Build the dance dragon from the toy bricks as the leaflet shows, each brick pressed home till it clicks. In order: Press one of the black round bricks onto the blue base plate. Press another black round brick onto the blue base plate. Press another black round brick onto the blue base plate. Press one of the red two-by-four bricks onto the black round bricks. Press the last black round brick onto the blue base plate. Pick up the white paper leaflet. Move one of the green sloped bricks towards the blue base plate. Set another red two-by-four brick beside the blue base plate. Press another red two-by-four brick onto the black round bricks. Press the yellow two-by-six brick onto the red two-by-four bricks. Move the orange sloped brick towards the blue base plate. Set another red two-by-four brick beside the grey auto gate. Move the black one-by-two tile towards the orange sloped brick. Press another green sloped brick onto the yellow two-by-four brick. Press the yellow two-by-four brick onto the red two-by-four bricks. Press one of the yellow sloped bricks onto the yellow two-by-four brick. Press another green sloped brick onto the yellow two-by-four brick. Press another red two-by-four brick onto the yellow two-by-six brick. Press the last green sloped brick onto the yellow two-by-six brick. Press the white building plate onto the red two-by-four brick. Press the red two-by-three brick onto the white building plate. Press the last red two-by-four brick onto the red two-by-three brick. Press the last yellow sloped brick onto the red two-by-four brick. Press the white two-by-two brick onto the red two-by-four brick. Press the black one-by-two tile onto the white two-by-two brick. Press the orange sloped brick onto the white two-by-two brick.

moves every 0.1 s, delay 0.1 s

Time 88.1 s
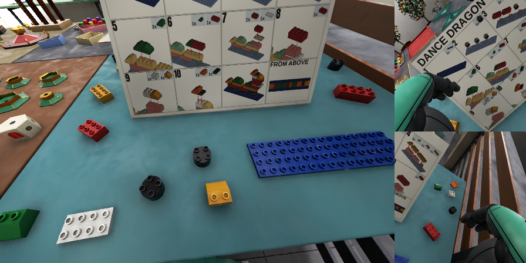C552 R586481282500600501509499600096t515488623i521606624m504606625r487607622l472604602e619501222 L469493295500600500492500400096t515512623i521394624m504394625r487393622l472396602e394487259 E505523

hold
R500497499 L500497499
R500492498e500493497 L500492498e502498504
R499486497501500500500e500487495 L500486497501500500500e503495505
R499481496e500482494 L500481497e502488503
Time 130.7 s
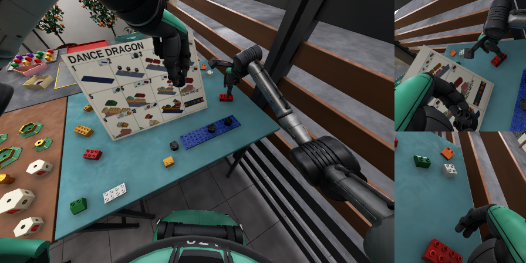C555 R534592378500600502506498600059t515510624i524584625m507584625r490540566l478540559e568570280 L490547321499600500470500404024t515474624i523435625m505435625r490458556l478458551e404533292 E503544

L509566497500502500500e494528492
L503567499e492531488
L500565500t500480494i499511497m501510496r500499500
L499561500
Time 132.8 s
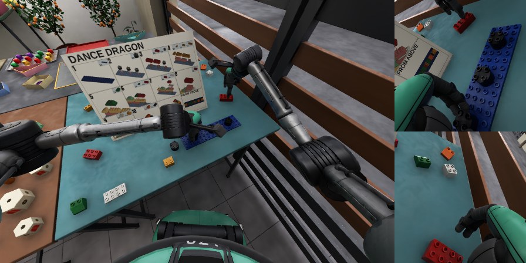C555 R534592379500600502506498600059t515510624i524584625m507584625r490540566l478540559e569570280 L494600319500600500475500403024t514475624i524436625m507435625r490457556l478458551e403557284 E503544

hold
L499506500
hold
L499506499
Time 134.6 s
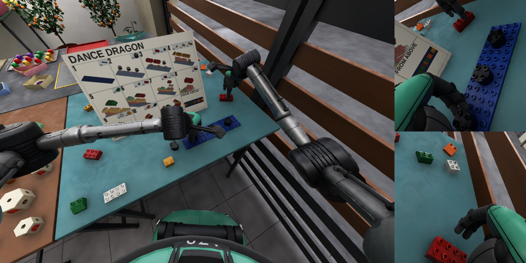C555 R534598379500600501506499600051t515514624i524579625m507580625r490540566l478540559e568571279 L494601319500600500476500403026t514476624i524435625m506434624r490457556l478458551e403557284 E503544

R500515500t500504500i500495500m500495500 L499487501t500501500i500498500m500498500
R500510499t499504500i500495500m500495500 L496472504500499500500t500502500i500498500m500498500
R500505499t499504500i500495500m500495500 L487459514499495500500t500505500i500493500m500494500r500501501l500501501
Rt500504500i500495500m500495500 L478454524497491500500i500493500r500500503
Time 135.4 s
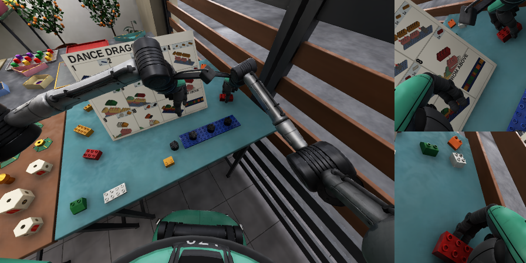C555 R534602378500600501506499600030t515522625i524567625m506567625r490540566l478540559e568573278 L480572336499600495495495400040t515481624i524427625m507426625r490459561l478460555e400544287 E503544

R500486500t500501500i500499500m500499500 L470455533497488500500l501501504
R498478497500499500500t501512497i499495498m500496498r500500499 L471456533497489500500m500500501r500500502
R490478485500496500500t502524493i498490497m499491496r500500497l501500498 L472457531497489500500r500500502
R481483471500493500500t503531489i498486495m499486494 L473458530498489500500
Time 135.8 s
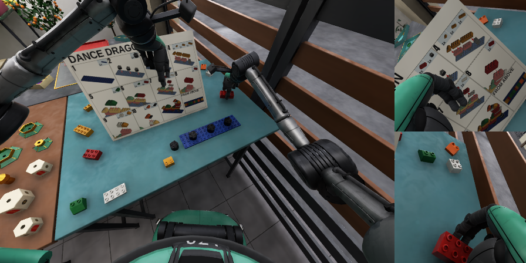C555 R532595376500600502504498600027t515525624i524566625m506566625r490540565l478540559e569572278 L468554349501599490512490401040t515481624i524427625m507426625r490460565l479461559e402536290 E503544

R475488461499490500500t503529490r500500497l501501497 L474459530498489500500
R472490458499489500500t503529490i498484495m499485494r500500497 L473459530498490500500e511474508
R471493457499489500500r500500497l500500498 L473461531498490499500e513473508
R470493456499489500500r500500497l500500498 L472463532498489499500e516474508
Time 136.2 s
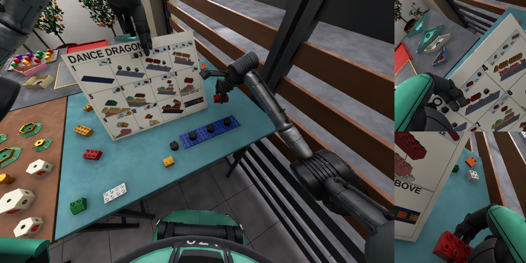C555 R521591360500600502490498599026t515525624i524566625m506566625r490540561l479540555e571577272 L457537362504599486527486405040t515481624i524427625m507426626r490460565l479461559e407526294 E503544

R470494455499488500500 L471471533498488499500e518476508
R469493454499488500500m500486494r500501497l500501498 L471480532498488500500
R468494452499487500500e500508491 L479498523499492500500
R467494452499487501500e498507492 L489512512500495500500
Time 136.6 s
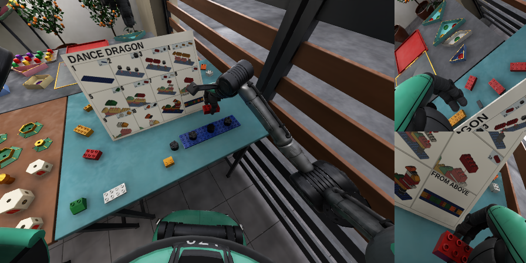C555 R508588341500600502473498596026t515525624i524566625m506566625r490541558l479541553e571581268 L446529375507598483540482410040t515481624i524427625m507426626r490460565l479461559e414517296 E503544

R468496453499488500500r499501498l500501498e496507493 L495514505
R470497457499489500500
R477502466499491500500
R484505476499494500500
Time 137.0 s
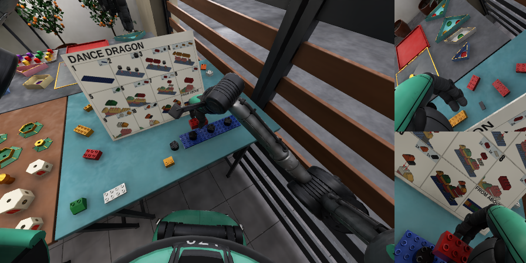C555 R496587324500600501459499591026t515525624i524566625m506566625r490542556l478542551e569584265 L445532376508598484542482411040t515481624i524427625m507426626r490460565l479461559e413519297 E503544

R492504488500497500500
hold
hold
R500500500499500501500
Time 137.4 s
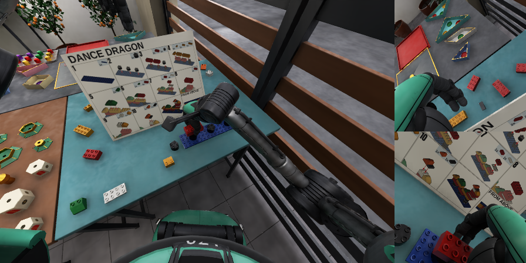C555 R494589321500600501456499590026t515525624i524566625m506566625r490542556l478542551e569585264 L445532376507598484542482411040t515481624i524427625m507426626r490460565l479461559e413519296 E503544

hold
hold
R500500500
R498504501
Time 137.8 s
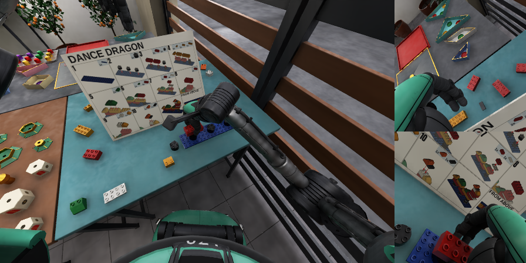C555 R494589321499600501456499590026t515525624i524566625m506566625r490542556l478542551e569585264 L445532376507598484542482411040t515481624i524427625m507426626r490460565l479461559e413519296 E503544

R496508501
R497511501
R499512500
R500513500
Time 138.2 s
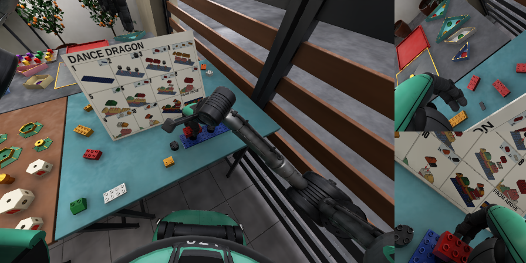C555 R493593322499600501456499590026t515525624i524566625m506566625r490542556l478542551e569586263 L445532376507598484542482411040t515481624i524427625m507426626r490460565l479461559e413519296 E503544

R500513500
R500511500
R500509499
R500509499t502529490r500501500
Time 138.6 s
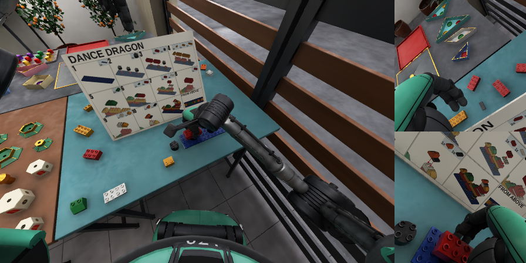C555 R493596322499600502456498590026t515525624i524566625m506566625r490542556l478542551e570587261 L445532376507598484542482411040t515481624i524427625m507426626r490460565l479461559e413519297 E503544

hold
hold
R501508499
hold
hold
hold
R502508499
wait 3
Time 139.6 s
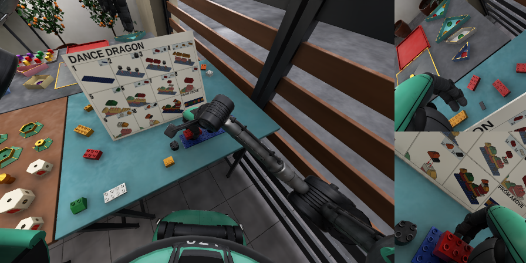C555 R493596322498600502456498590026t515525624i524566625m506566625r490543556l478542551e570587261 L445532376507598484542482411040t515481624i524427625m507426626r490460565l479461559e413519297 E503544

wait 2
R501505499
R500501500
R500499500
R500498500
hold
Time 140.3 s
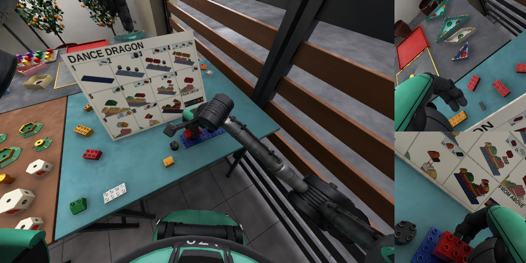C555 R493595322499600501456499590026t514525624i524566625m506566625r490543556l478542551e569587261 L445532376507598484542482411040t515481624i524427625m507426626r490460565l479461559e413519296 E503544

R500498499
hold
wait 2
R500500500500501500500
R500501500500502500500
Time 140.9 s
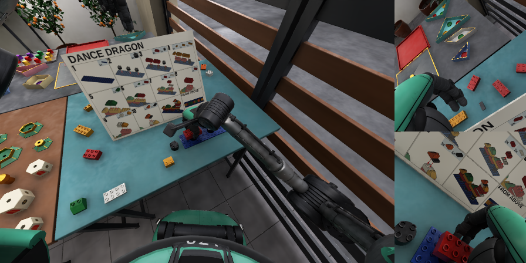C555 R493595321499600501456499590026t514525624i524566625m506566625r490543556l478542551e569587261 L445532376507598484542482411040t515481624i524427625m507426626r490460565l479461559e413519296 E503544

R500503500
R500505500
R500506500
R501507500
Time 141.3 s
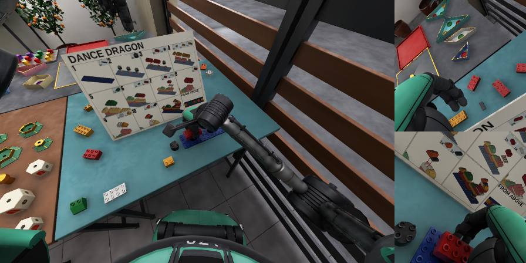C555 R493596322499600501458499591026t514525624i524566625m506566625r490543556l478542551e569587261 L445532376507598484542482411040t515481624i524427625m507426626r490460565l479461559e413519297 E503544

R501508500
hold
R501506499t504530490
R501507499
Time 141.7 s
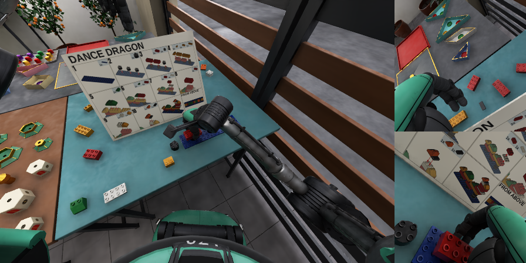C555 R493597322499600501458498591026t514525624i524565625m506566625r490543556l478542551e570587261 L445532376507598484542482411040t515481624i524427625m507426626r490460565l479461559e413519297 E503544

R501508499
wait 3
R501509499
hold
hold
R501506500t502515496i499492498m500493498
R501503500t500499500i500499500m500499500
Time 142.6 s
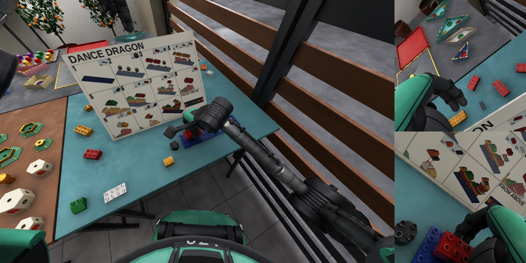C555 R493597322498600502458498591026t514525624i524566625m506566625r490543556l478542551e570587261 L445532376507598484542482411040t515481624i524427625m507426626r490460565l479461559e413519297 E503544

R500502500i500501500m500501500
R500500500500500499500t500499500i500502500m500501500
R500488500t500499500i500502500m500502500
R498476499500499500500t500498500i500503500m500503500
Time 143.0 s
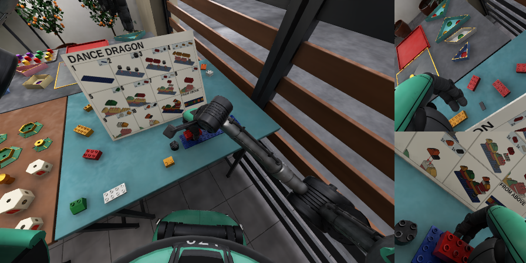C555 R493597322500600501458499591031t514522624i524568625m506568625r490543556l478542551e569587261 L445532376507598484542482411040t515481624i524427625m507426626r490460565l479461559e413519296 E503544

R488470493500494500500t500493500i500508500m500509500r500500503l501498502
R477475486500488500500t500489500i500513500m500513500r500499504l500499503e491488520
R467491480501484499500t501489500i500513500m500512500r500498507l501498505e494488518
R465508478501482499500l500499504e493495509
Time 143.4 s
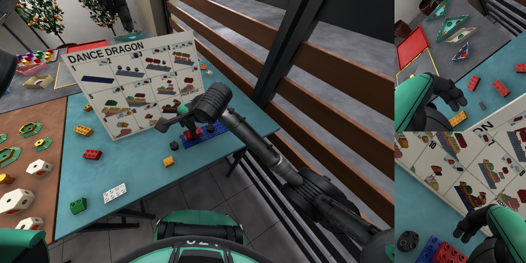C555 R484587317500600502445498584054t514512624i524581625m506581625r490541561l478540554e565583268 L445532376507598484542482411040t515481624i524427625m507426626r490460565l479461559e413519296 E503544

R471517482500485500500m500503500r500501503e493502499
R481517488500490501500t500499500r500500502l500500502
R492511494r500500502
Rl500500502
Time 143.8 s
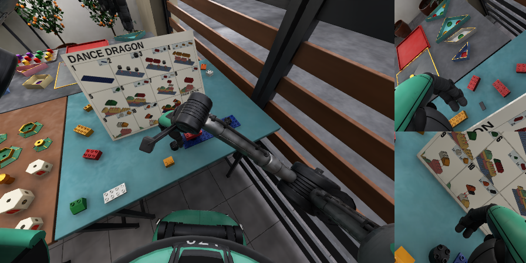C555 R476592312500600502433498574060t515509624i524584625m506583625r490541564l478540558e563584268 L445532376507598484542482411040t515481624i524427625m507426626r490460565l479461559e413519296 E503544

hold
R500500500r500499501l501500501
R500501500t500503500i500497500m500498500
R500507500499499500500t500505500i500495500m500495500
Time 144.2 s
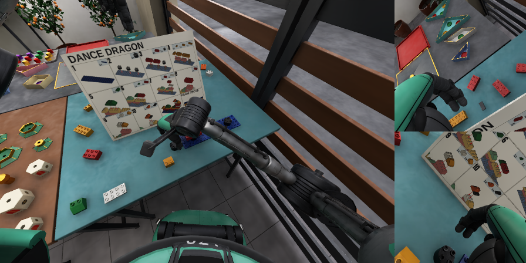C555 R476593311500600502433498574059t515510624i524583625m506583625r490540566l479540559e564584267 L445532376507598484542482411040t515481624i524427625m507426626r490460565l479461559e413519296 E503544

R500514501t500505500i500495500
R500518500t500505500i500495500m500495500
R500518500t500504500i500495500m500495500
R500515500t500504500i500495500m500495500
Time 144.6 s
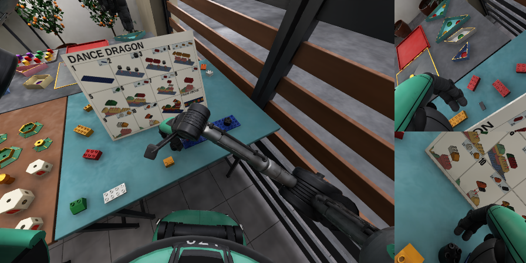C555 R476600312500600501432499574046t515516624i524577625m506577625r490540566l479540559e565585265 L445532376507598484542482411040t515481624i524427625m507426626r490460565l479461559e413519296 E503544

R500510500t500504500i500495500m500496500
R500505499t500504500i500495500m500496500
Rt500504500i500495500m500496500
Rt500504500i500495500m500496500
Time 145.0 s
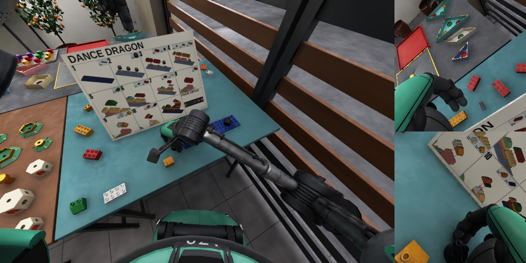C555 R476602312500600501432499574036t515520624i524570625m506571625r490540566l479540559e565586264 L445532376507598484542482411040t515481624i524427625m507426626r490460565l479461559e413519296 E503544

Rt500504500i500495500m500496500
Rt500504500i500495500m500496500
Rt500504500i500495500m500496500
R500498500t499500500i500499500m500496500
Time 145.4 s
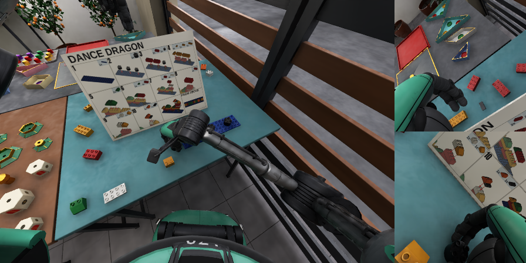C555 R475602312500600501432499574028t515523625i524565626m506567625r490540566l479540559e565586264 L445532376507598484542482411040t515481624i524427625m507426626r490460565l479461559e413519296 E503544

R500495500t500504499i499498499m500499499
R500484500t501512497i499495498m500496498r500501498l500500499
R501471500t502520495i499492497m500494497r500500497l500500497
R506458503500501500500i499491498r500500497e499483522
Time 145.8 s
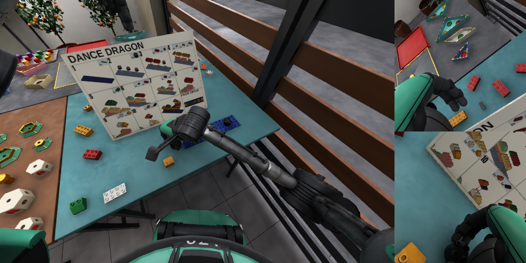C555 R476596312500600501432499574025t515525624i524564625m507566625r490540564l479540558e564585266 L445532376507598484542482411040t515481624i524427625m507426626r490460565l479461559e413519296 E503544

R514452508500502500500m499492498r500500497l501500498e507475527
R532463517500505500500t501518495i498490497m499492497r500500497l501501498e519480517
R547479525499508500500t501519495m499491497r500500497l501501498e529489502
R556494529499509500500r500500497l500500498
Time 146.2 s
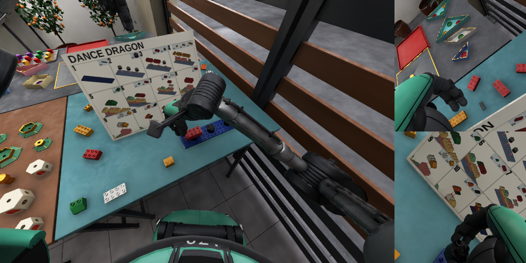C555 R488581318499600501438499578025t515526624i523564625m506566625r490540561l479540555e571577272 L445532376507598484542482411040t515481624i524427625m507426626r490460565l479461559e413519296 E503544

R557501530500509500500r500501497l500500498
R557505529500509499500
R557507529500509499500r500501498l500501498
R554509528500509500500
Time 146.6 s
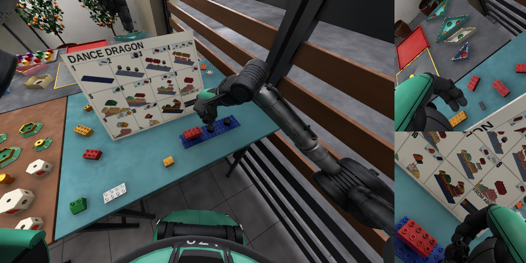C555 R511583330500600501448499585024t515526624i523564625m506566625r490541558l479541553e585575266 L445532376507598484542482411040t515481624i524427625m507426626r490460565l479461559e413519296 E503544

R550510526500509500500
R538511520500506499500r499501499l500501499
R526511513500504499500
R512508506
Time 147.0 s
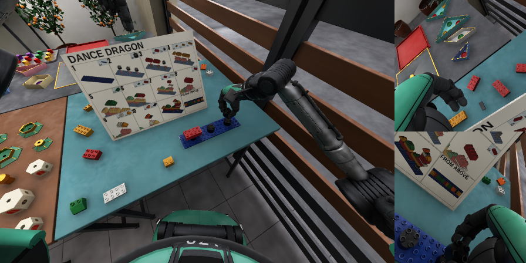C555 R528587338500600501456499590024t515525624i523564625m506566625r490542557l478542551e593574261 L445532376507598484542482411040t515481624i524427625m507426626r490460565l479461559e413519296 E503544

R504503502r500501499
hold
hold
R500504499501501500500
R500511499
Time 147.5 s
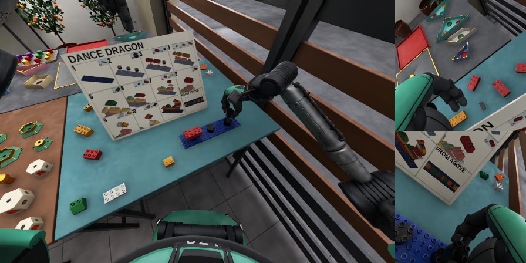C555 R529588339500600502457499590024t515525624i523564625m506566625r490543556l478542551e593574260 L445532376507598484542482411040t515481624i524427625m507426626r490460565l479461559e413519296 E503544

R500516499500501500500
R500515500
R499513499
R499510499
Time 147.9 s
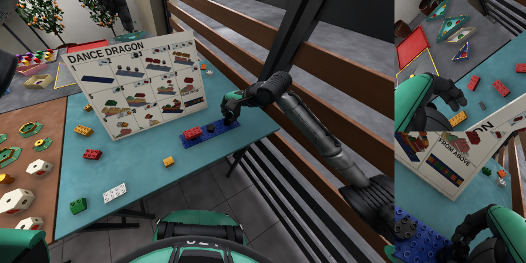C555 R529595339500600501458499591024t515525624i523564625m506566625r490543556l478542551e593576258 L445532376507598484542482411040t515481624i524427625m507426626r490460565l479461559e413519296 E503544

R500508500
R500508500
R501508500
hold
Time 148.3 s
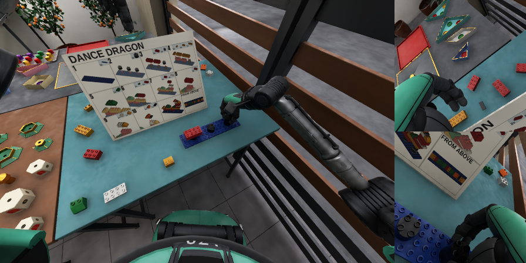C555 R529596339500600502458498591024t515525624i523564625m505565624r490543556l478542551e593577257 L445532376507598484542482411040t515481624i524427625m507426626r490460565l479461559e413519297 E503544

R501506499
hold
R501507499
hold
R501508499
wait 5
R500505500t501510498i500495499m500496499 L503510498500501501500t500496501i500504501m500506500
